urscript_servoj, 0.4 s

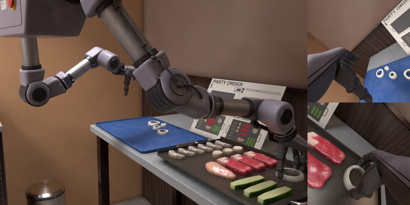R joints 18 26 61 27 -45 -4, 549 -518 892, 0 0 -100, 98 -17 0, 71, tips 15 3 124, 24 89 125, 5 90 125, -11 40 66, -27 38 59. L joints -3 2 125 157 62 -166, 514 236 1088, 39 28 -88, -86 -23 -45, 96, tips 15 12 123, 26 -105 124, 5 -106 125, -16 -106 122, -40 -102 103. Torso joints 622. Base. Camera -345 -907 1261, 65 74 -17, 76 -65 0
servoj([0.3186, 0.4571, 1.0619, 0.4743, -0.7836, -0.0615]) # right
rq_move(67) # right
set_thumb([0.015, 0.003, 0.124]) # right
set_index([0.024, 0.089, 0.125]) # right
set_middle([0.005, 0.090, 0.125]) # right
set_ring([-0.011, 0.040, 0.066]) # right
set_little([-0.027, 0.038, 0.059]) # right
servoj([-0.0535, 0.0324, 2.1813, 2.7373, 1.0806, -2.8955]) # left
rq_move(0) # left
set_thumb([0.015, 0.012, 0.123]) # left
set_index([0.026, -0.105, 0.124]) # left
set_middle([0.005, -0.106, 0.125]) # left
set_ring([-0.016, -0.106, 0.122]) # left
set_little([-0.040, -0.102, 0.103]) # left
set_torso([0.622])
set_base([0.000, 0.000, 0.0000])

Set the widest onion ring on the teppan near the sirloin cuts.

servoj([0.3088, 0.4643, 1.0884, 0.4737, -0.8004, -0.0492]) # right
rq_move(112) # right
set_thumb([0.016, 0.014, 0.125]) # right
set_index([0.024, 0.083, 0.126]) # right
set_middle([0.005, 0.086, 0.125]) # right
set_ring([-0.011, 0.040, 0.061]) # right
set_little([-0.027, 0.038, 0.056]) # right
